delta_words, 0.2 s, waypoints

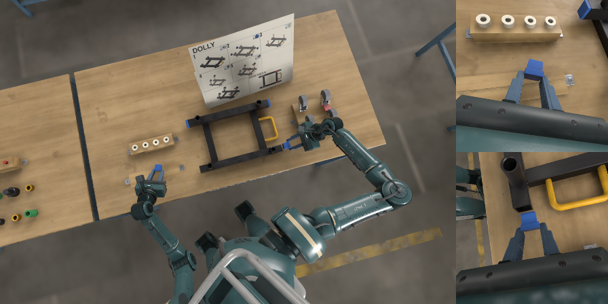R 269 1100 230, -53 83 -15, -27 1 96, 28. L -298 1095 105, 5 70 71, 100 -1 -6, 28. Base. Camera 1990, 0 98 17, 100 0 0

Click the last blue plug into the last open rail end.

R right 0 close 28 L right 43 up 2 away 18 cw 18 close 28 B500500500
